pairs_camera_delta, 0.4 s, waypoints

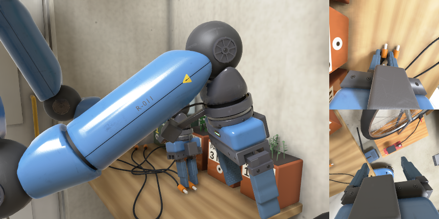R 130 125 448, 29 92 27, 24 20 -95, 94. L 72 210 846, 16 99 -4, -84 11 -53, 24. Base. Camera 396, 0 -98 -20

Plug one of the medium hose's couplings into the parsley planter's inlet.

R: position x=+0 y=+0 z=+0 | L: position x=+0 y=+1 z=+0 grip=-24 | base forward=+0 left=+0 turn_left=+0.0
